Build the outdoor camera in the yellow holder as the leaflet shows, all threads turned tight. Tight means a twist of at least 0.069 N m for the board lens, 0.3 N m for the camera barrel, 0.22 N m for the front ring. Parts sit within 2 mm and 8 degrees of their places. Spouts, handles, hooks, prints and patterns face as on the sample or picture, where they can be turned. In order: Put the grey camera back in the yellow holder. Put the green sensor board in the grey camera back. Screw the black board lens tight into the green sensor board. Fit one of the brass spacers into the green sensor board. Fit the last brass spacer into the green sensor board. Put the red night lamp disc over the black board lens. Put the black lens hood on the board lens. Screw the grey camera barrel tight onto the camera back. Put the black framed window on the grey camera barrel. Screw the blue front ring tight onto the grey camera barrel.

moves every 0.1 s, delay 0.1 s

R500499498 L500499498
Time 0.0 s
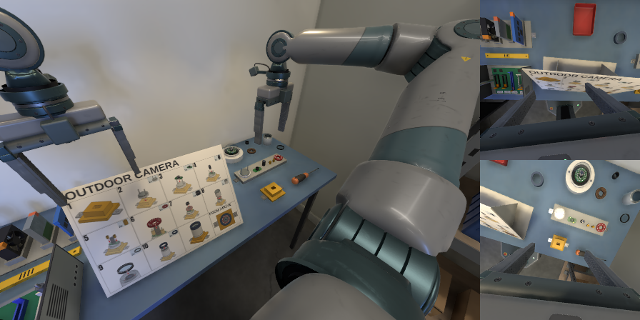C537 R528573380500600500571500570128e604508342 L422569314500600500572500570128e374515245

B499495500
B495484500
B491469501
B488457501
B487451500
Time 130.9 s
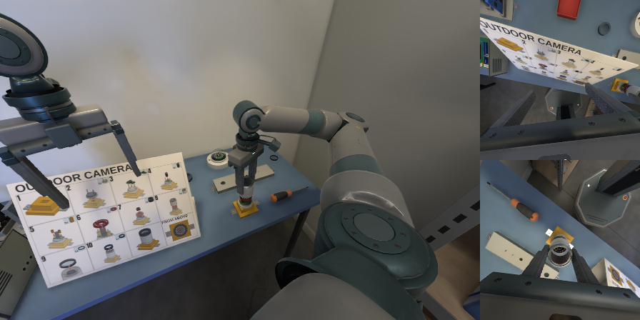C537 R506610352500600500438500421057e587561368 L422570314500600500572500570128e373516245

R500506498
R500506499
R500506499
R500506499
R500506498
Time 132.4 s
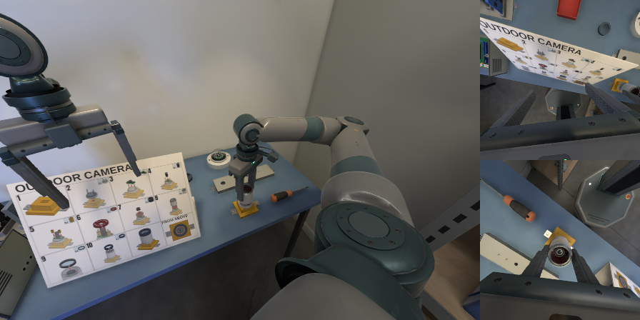C537 R505619352500600500438500421057e588564367 L422570314500600500572500570128e373516245

R500506499
R500506499
R500506499
R500505498
R500503498
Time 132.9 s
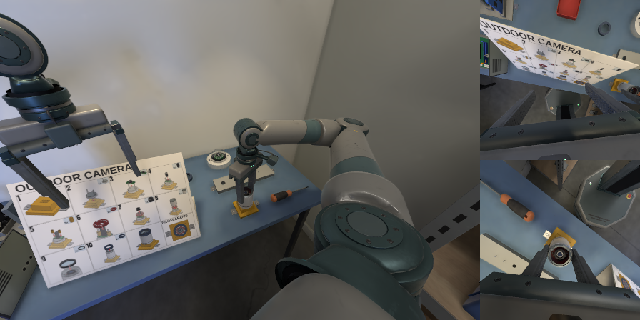C537 R506622352500600500438500421057e588564367 L422570314500600500572500570128e373516245

R500499498
hold
hold
hold
hold
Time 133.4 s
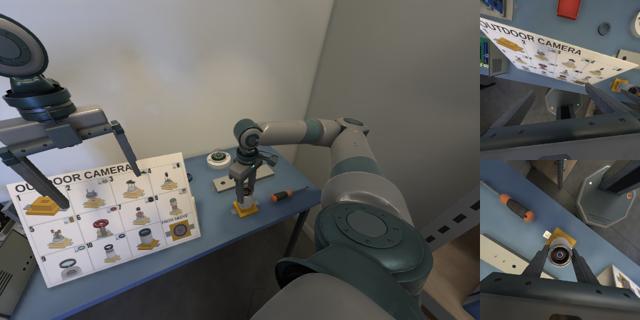C537 R505622352500600500438500421057e588565367 L422570314500600500572500570128e373516245

hold
R500499498500522500500
R500499498500545500500
R500499498500563500500
R500499498500569500500
R500499498500570500500
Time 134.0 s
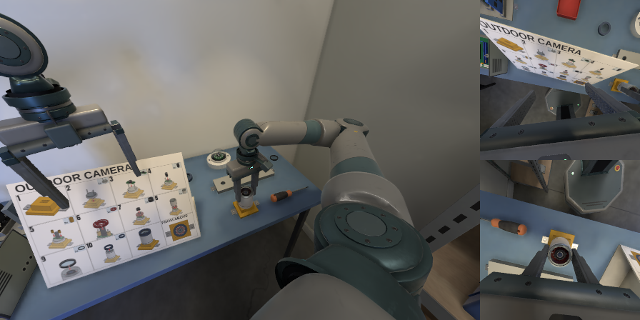C537 R506623352500600500409500458057e588565367 L422570314500600500572500570128e373516245

R500499498500571500500
R500499498500572500500
R500499498499572500500e501499500
R500499498499572501500
R500499498500571500500
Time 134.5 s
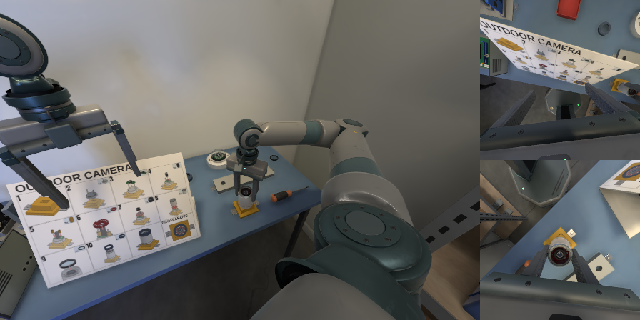C537 R506623352500600500421500562057e588565367 L422571314500600500572500570128e373516245

R500499498500571500500
R500499498500572500500
R500499499499572500500
R500499499499572500500e501499500
R500499498500572500500
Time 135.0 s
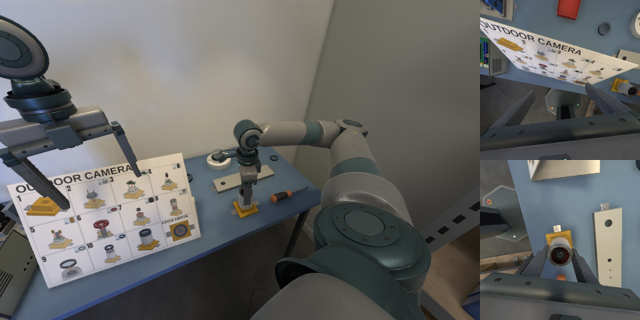C537 R506623352500600500500500600057e588566367 L422571314500600500572500570128e373516245

R500499498500572500500
R500499498500571500500
R500499498500571500500
R500499498500571500500e499498501
R500499498500572500500
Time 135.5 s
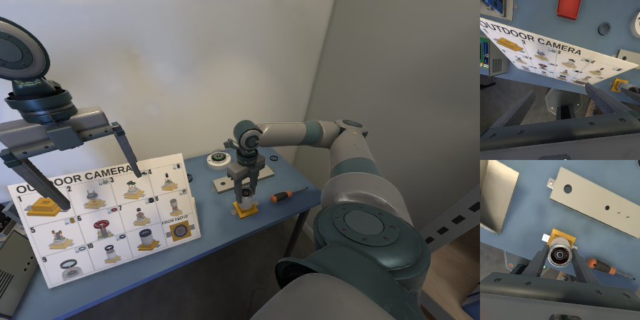C537 R506623352500600500589500546057e588566367 L422571314500600500572500570128e373516245

R500499498500572501500
R500499498500572501500
R500499498500572500500
R500499498500568500500
R500499498500549500500
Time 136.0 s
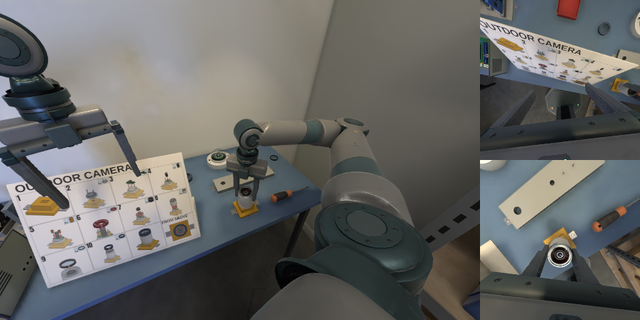C537 R506623352500600500591500458057e588565367 L422570314500600500572500570128e373516245

R500500498500528500511
hold
R500499499500500500500
R500499499500478500500
R500498499500456500500
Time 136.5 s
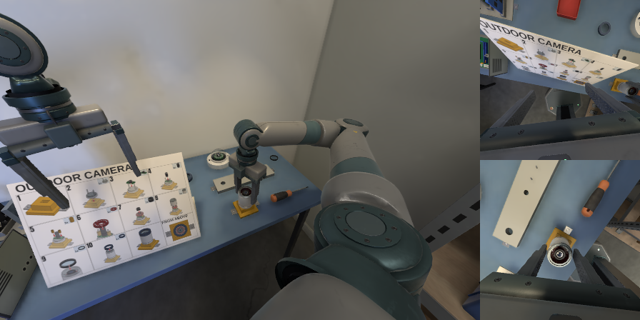C537 R506623352500600500576500435068e588565367 L422570314500600500572500570128e373516245

R500499499500439500500e501499500
R500498499500431500500
R500499499500429500500
R500499498500428500500
R500499498500428500500
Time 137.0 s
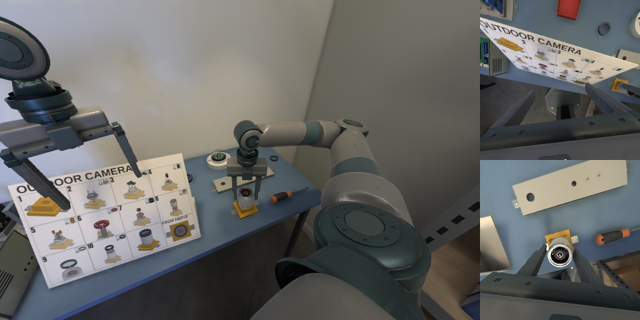C537 R506624352500600500598500520068e588566367 L422571314500600500572500570128e373516245

R500499498500428500500
R500499499500428500500
R500499499501428500500e499498501
R500498499501428500500
R500498499501428500500
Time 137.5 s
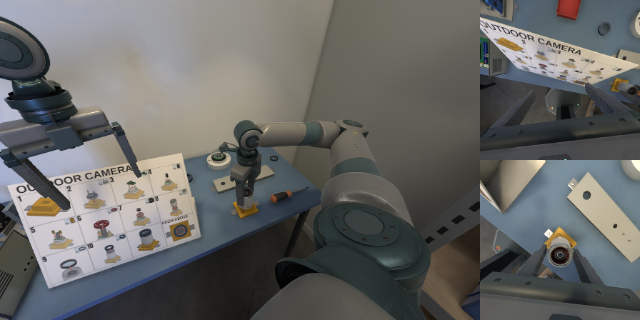C537 R506624352500600500544500590068e588566367 L422571314500600500572500570128e373516245

R500498499500427500500
R500499499500427500500
R500499499500428500500
R500499498500428500500
R500499498501428500500
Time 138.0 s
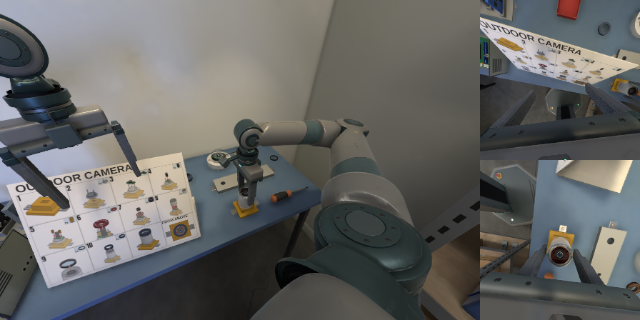C537 R506623352500600500447500585068e588565367 L422571314500600500572500570128e373516245

R500499498501428500500e499497501
R500499499500428500500
R500499499500428500500
R500499499500428500500
R500499499500428500500
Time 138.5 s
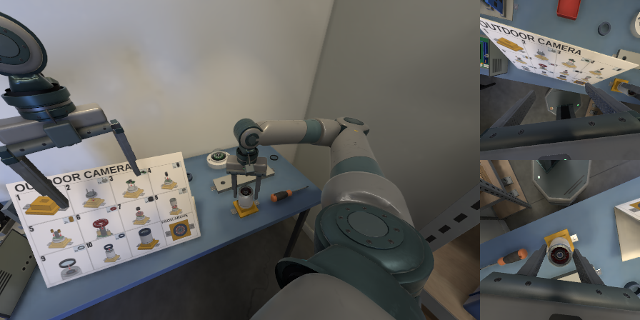C537 R506622352500600500400500490068e588564367 L422570314500600500572500570128e374515245

R500499499500428500500
R500499498500428500500
R500499498500428500500
R500499498500431500500
R500499499500450501500
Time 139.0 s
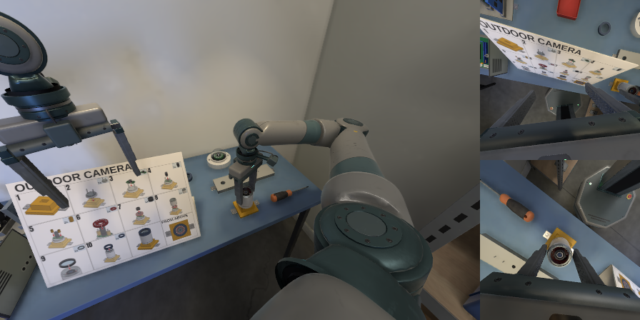C537 R506622351500600500455500411068e588565367 L422570314500600500572500570128e374515245

R500499499500472501500
hold
hold
hold
R500499498500500500485
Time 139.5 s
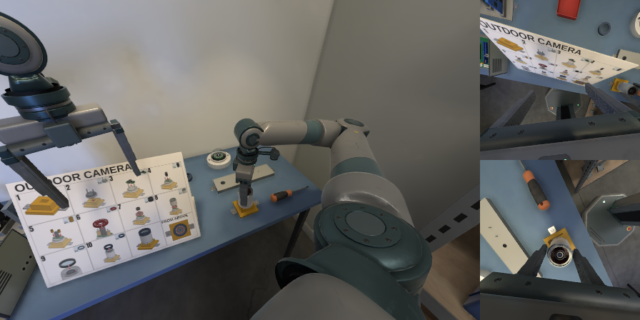C537 R506622352499600500478500402068e589565367 L422570314500600500572500570128e374515245

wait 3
R500499498500500500494
hold
hold
R500499499500523500500
R500499499500545500500e498499500
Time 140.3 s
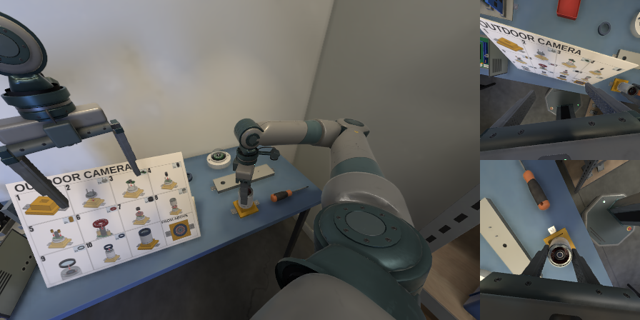C537 R506622352499600500474500404057e589565367 L422570314500600500572500570128e374515245

R500499498500564500500
R500499498500570499500
R500499498500572499500
R500499498500573500500e498499501
R500499498500573500500
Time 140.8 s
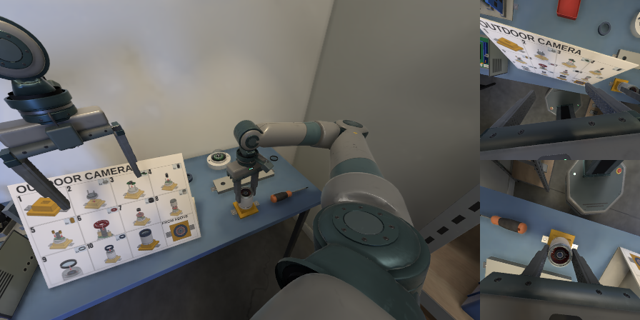C537 R506624352500600500411500455057e588566367 L422571314500600500572500570128e373516245

R500499498500574500500
R500499498499574500500
R500499498499573500500
R500499498499573500500
R500499498500573500500e499498501
